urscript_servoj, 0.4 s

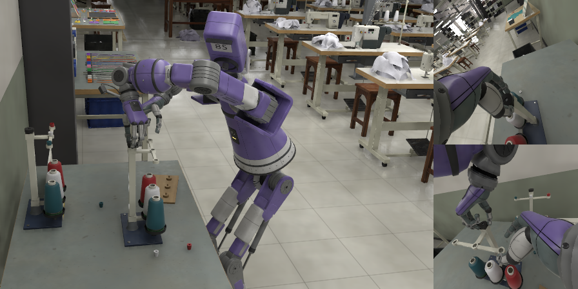R joints 119 38 -83 140 44 -82 138, 442 32 341, 22 67 -71, 95 -31 -1, 27, tips 15 17 125, 15 76 126, 6 43 74, -10 40 66. L joints 147 12 -117 78 103 -109 149, 542 112 339, 6 -1 -100, 6 -100 1, 27, tips 15 -25 124, 23 -68 125, 6 -67 125, -10 -40 66. Torso joints 426. Base. Camera 1189 1596 985, -52 -77 -37, -84 53 6
servoj([2.0739, 0.6650, -1.4408, 2.4386, 0.7681, -1.4294, 2.4104]) # right
rq_move(182) # right
set_thumb([0.015, 0.017, 0.125]) # right
set_index([0.015, 0.076, 0.126]) # right
set_middle([0.006, 0.043, 0.074]) # right
set_ring([-0.010, 0.040, 0.066]) # right
servoj([2.5610, 0.2040, -2.0456, 1.3594, 1.7902, -1.8977, 2.5960]) # left
rq_move(183) # left
set_thumb([0.015, -0.025, 0.124]) # left
set_index([0.023, -0.068, 0.125]) # left
set_middle([0.006, -0.067, 0.125]) # left
set_ring([-0.010, -0.040, 0.066]) # left
set_torso([0.426])
set_base([0.000, 0.000, 0.0000])

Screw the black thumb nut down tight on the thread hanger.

servoj([2.0743, 0.6622, -1.4411, 2.4376, 0.7680, -1.4311, 2.4113]) # right
set_thumb([0.015, 0.018, 0.125]) # right
set_index([0.015, 0.077, 0.126]) # right
set_middle([0.006, 0.043, 0.075]) # right
servoj([2.5818, 0.2574, -2.0313, 1.4725, 1.7088, -1.8310, 2.4761]) # left
rq_move(232) # left
set_thumb([0.017, -0.045, 0.118]) # left
set_index([0.022, -0.059, 0.123]) # left
set_middle([0.006, -0.058, 0.121]) # left
set_ring([-0.010, -0.040, 0.061]) # left
set_base([0.000, 0.000, 0.0001])
